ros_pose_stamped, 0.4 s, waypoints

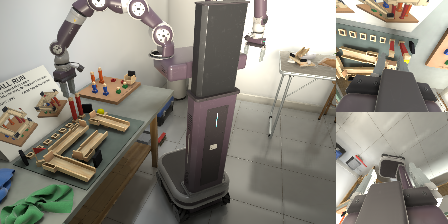R 88 -434 221, 0 0 -100, -93 -36 0, 94. L 122 651 175, -1 1 -100, 72 -69 -1, 34. Base. Camera -1008 606 690, 79 -33 -52, -39 -92 0
right_pose: {position: {x: 0.0875, y: -0.4340, z: 0.2210}, orientation: {x: 0.823, y: -0.568, z: -0.001, w: 0.001}}
right_gripper: {position: 0.0940}
left_pose: {position: {x: 0.1220, y: 0.6511, z: 0.1750}, orientation: {x: -0.920, y: -0.391, z: 0.002, w: 0.005}}
left_gripper: {position: 0.0343}
base: {forward: 0.0000, left: 0.0000, turn_left: 0.000}

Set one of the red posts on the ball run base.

right_pose: {position: {x: 0.0874, y: -0.4343, z: 0.2209}, orientation: {x: 0.823, y: -0.568, z: -0.001, w: 0.001}}
left_pose: {position: {x: 0.1226, y: 0.6526, z: 0.1623}, orientation: {x: -0.920, y: -0.391, z: 0.002, w: 0.005}}
base: {forward: 0.0001, left: -0.0001, turn_left: -0.001}
